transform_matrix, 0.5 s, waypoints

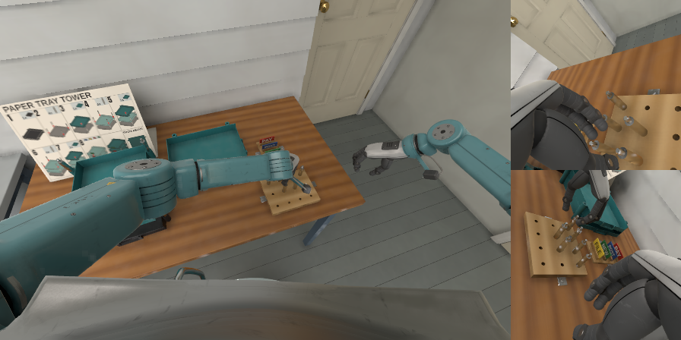R 488 -346 162, 1 1 -100, 46 89 1, 30, tips 15 24 125, 24 69 126, 7 69 126. L 479 -96 117, 0 0 -100, -92 38 0, 30, tips 15 -24 125, 24 -69 126, 6 -70 125. Base. Camera 103 2 716, 56 2 -83, 3 -100 0
right matrix: -0.886 0.464 0.006 0.488 0.464 0.886 0.005 -0.346 -0.003 0.007 -1.000 0.162; gripper: 0.030; thumb: 0.015 0.024 0.125; index: 0.024 0.069 0.126; middle: 0.007 0.069 0.126
left matrix: -0.384 -0.923 -0.002 0.479 -0.923 0.384 0.003 -0.096 -0.002 0.003 -1.000 0.117; gripper: 0.030; thumb: 0.015 -0.024 0.125; index: 0.024 -0.069 0.126; middle: 0.006 -0.070 0.125
base: 0.000 0.000 0.000

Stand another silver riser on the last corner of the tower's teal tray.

right matrix: -0.886 0.464 0.004 0.488 0.464 0.886 0.003 -0.346 -0.002 0.005 -1.000 0.163; index: 0.024 0.070 0.126; middle: 0.007 0.069 0.125
left matrix: -0.385 -0.923 -0.002 0.477 -0.923 0.385 -0.001 -0.098 0.002 0.002 -1.000 0.062; gripper: 0.031
